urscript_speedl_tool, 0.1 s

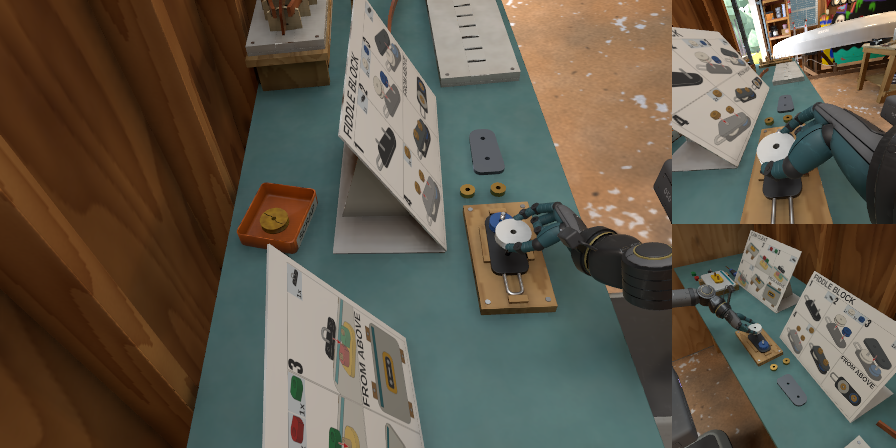R 196 642 507, -75 59 31, 39 0 92, 31, tips 12 8 104, 13 66 105, 5 38 52. Base. Camera 724, -9 76 65, 99 12 0

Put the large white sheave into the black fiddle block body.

speedl(in_tool([-0.001, -0.004, 0.001, -0.02, 0.01, -0.01]), a=5)
rq_move(204)
set_thumb([0.000, 0.000, 0.000])
set_index([0.000, 0.000, 0.000])
set_middle([0.000, 0.000, 0.000])
set_base([0.000, 0.000, 0.00])
